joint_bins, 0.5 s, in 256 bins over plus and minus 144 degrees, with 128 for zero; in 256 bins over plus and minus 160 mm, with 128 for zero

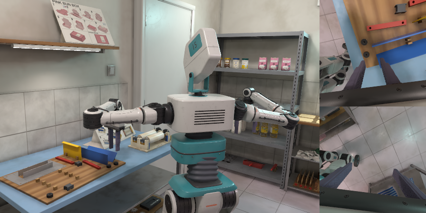R joints -58 68 84 135 99 -115 25, 220 -439 172, 0 0 -100, 0 -100 0, 128. L joints 94 100 -90 131 -88 93 -27, 284 413 109, 0 0 -100, 85 53 0, 46. Torso joints 380. Base. Camera -1148 631 635, 93 -32 -19, -32 -95 3

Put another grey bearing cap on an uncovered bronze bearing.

128 128 128 128 128 128 128 255 130 147 125 125 125 128 135 92 128 128 128 128
